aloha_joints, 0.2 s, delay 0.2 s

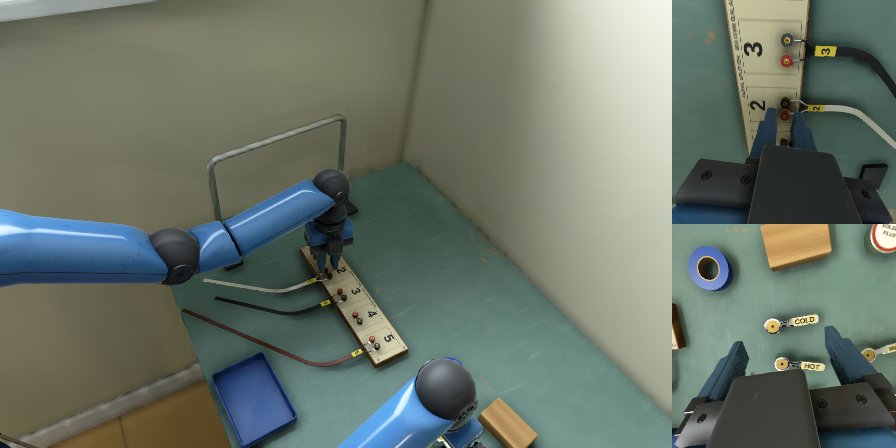R joints 8 23 102 0 -108 -2, 597 -288 94, 29 -4 -96, -10 -100 1, 94. L joints -7 49 51 0 -99 -104, 692 140 55, 0 0 -100, -93 36 0, 20. Torso joints 609. Camera 210 -399 888, 49 52 -70, 76 -64 5
[-0.122, 0.849, 0.889, 0.002, -1.736, -1.813, 0.21, 0.141, 0.400, 1.788, 0.003, -1.888, -0.042, 1.00, 0.609]

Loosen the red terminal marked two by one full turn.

[-0.106, 0.904, 0.731, 0.004, -1.639, -2.694, 0.00, 0.141, 0.400, 1.788, 0.003, -1.888, -0.042, 1.00, 0.609]
